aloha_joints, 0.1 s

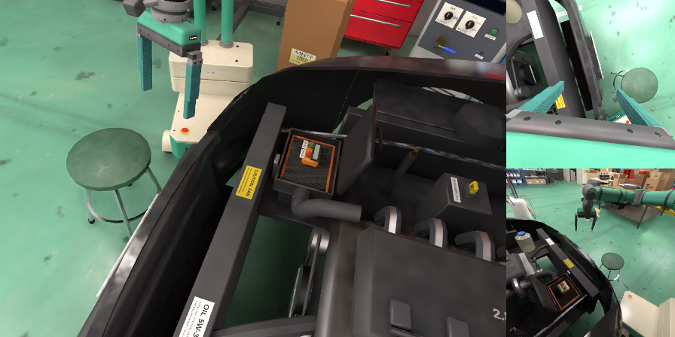R joints 48 79 -88 108 67 -95 -82, 660 -11 921, 19 -10 -98, -64 -77 -5, 128. Camera 1214 136 1379, -63 7 -77, 0 100 9
[0.843, 1.372, -1.528, 1.883, 1.172, -1.655, -1.437, 1.00]

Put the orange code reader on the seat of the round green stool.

[0.824, 1.340, -1.579, 1.961, 1.092, -1.601, -1.491, 1.00]
